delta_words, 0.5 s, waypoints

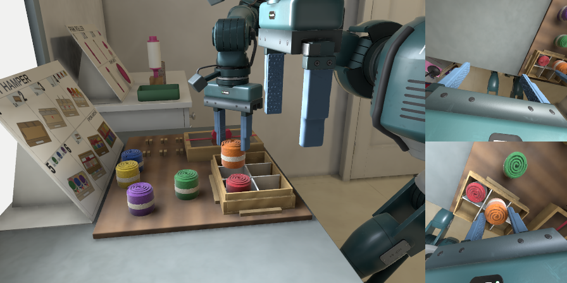R 36 236 641, 0 100 -1, -79 1 62, 50. L 83 103 356, 0 100 0, -13 0 99, 110. Base. Camera 357, -1 34 94, 100 3 0

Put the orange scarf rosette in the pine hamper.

R down 50 close 10 L right 0
